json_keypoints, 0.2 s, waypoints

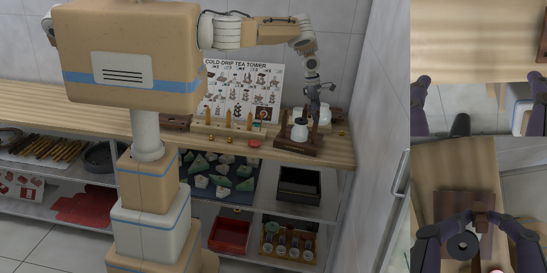R 387 -603 164, -7 -24 -97, -98 20 2, 13, tips 0 -13 145, 0 16 146. L 428 309 183, 0 0 -100, 0 -100 0, 126, tips 0 75 146, 0 -74 147. Base. Camera -1037 -491 838, 84 22 -49, 25 -97 0
{"right": {"points": [395.4, -573.4, 280.2, 403.0, -606.0, 163.8, 370.5, -599.3, 164.5], "thumb": [0.0, -13.4, 145.3], "index": [0.0, 16.4, 145.8]}, "left": {"points": [428.4, 309.0, 302.6, 428.4, 236.0, 182.6, 428.4, 382.1, 182.6], "thumb": [0.0, 74.6, 146.0], "index": [0.0, -74.1, 146.5]}, "base": [0.0, 0.0, 0.000]}

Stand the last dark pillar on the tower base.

{"right": {"points": [394.9, -574.1, 274.0, 396.2, -605.6, 157.8, 376.4, -601.4, 158.2], "thumb": [0.0, 10.2, 132.6], "index": [0.0, -19.5, 125.0]}, "left": {"points": [428.1, 309.0, 302.7, 428.0, 235.7, 182.8, 428.1, 381.8, 182.6]}}
